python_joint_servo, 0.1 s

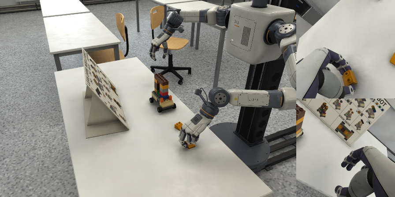R joints 77 58 -72 126 55 -85 66, 510 -210 923, 0 0 -100, 100 -2 0, 43, tips 15 17 124, 24 76 126, 7 76 125, -10 40 66, -21 39 60. L joints 52 55 -57 90 48 -60 38, 635 342 780, 0 0 -100, -100 -4 0, 29, tips 15 -24 125, 24 -67 126, 6 -68 126, -10 -40 66, -21 -39 59. Torso joints 601. Base. Camera 1066 959 1455, -32 -78 -53, -92 39 -2
right.servo_j([1.345, 1.020, -1.249, 2.200, 0.959, -1.479, 1.151])
right.gripper.move(0.043)
right.move_thumb(0.015, 0.017, 0.124)
right.move_index(0.024, 0.076, 0.126)
right.move_middle(0.007, 0.076, 0.125)
right.move_ring(-0.010, 0.040, 0.066)
right.move_little(-0.021, 0.039, 0.060)
left.servo_j([0.903, 0.955, -0.994, 1.578, 0.831, -1.039, 0.656])
left.gripper.move(0.029)
left.move_thumb(0.015, -0.024, 0.125)
left.move_index(0.024, -0.067, 0.126)
left.move_middle(0.006, -0.068, 0.126)
left.move_ring(-0.010, -0.040, 0.066)
left.move_little(-0.021, -0.039, 0.059)
torso.move(0.601)
base.move(0.000, 0.000, 0.000)

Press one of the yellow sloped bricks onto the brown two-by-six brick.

right.servo_j([1.344, 1.021, -1.249, 2.200, 0.959, -1.479, 1.151])
right.move_ring(-0.010, 0.040, 0.065)
left.servo_j([0.925, 0.964, -0.983, 1.600, 0.848, -1.075, 0.653])
left.gripper.move(0.011)
left.move_thumb(0.018, -0.055, 0.114)
left.move_index(0.022, -0.054, 0.122)
left.move_middle(0.005, -0.054, 0.120)
left.move_ring(-0.010, -0.040, 0.063)
left.move_little(-0.021, -0.039, 0.057)
